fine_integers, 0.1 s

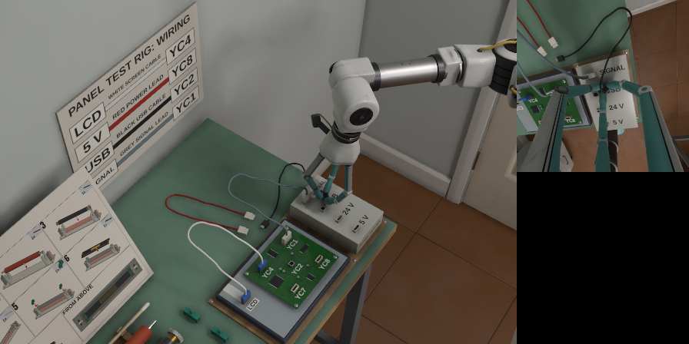R 519 -234 72, 12 9 -99, -80 -58 -15, 10, tips 0 -7 200, 11 8 200, -11 7 200. Base. Camera 171 761 1437, 29 -56 -78, -89 -46 0
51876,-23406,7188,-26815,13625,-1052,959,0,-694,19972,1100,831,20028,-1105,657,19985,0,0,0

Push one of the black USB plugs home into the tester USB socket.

51891,-23479,7172,-25420,12924,-2067,0,0,-659,19962,900,431,19928,-905,557,19985,2,0,2
